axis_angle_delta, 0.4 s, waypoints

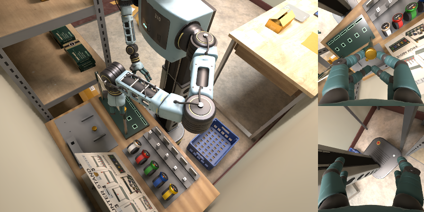R 63 -168 762, 5 61 -79, 63 -64 -45, 112, tips 19 -66 131, 19 66 131, -19 66 131, -19 -66 131. L 389 161 1132, 0 0 -100, 53 85 0, 20, tips 18 17 131, 19 -19 131, -19 -6 127, -19 8 127. Base. Camera 555 580 1880, -36 -39 -85, -82 57 9

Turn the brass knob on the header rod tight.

right position: 0.0 0.0 0.0; rotation: -0.66 -0.75 0.03 0.2; thumb: 0.0 0.0 0.0; index: 0.0 0.0 0.0; middle: 0.0 0.0 0.0; ring: 0.0 0.0 0.0
left position: -1.9 -0.9 0.0; rotation: 0.00 0.00 -1.00 62.3; gripper: 0.4; thumb: 0.0 -0.8 -0.2; index: 0.0 1.5 -0.5; middle: 0.0 0.2 -0.1; ring: 0.0 -0.2 -0.1
base: 0.0 0.0 0.0
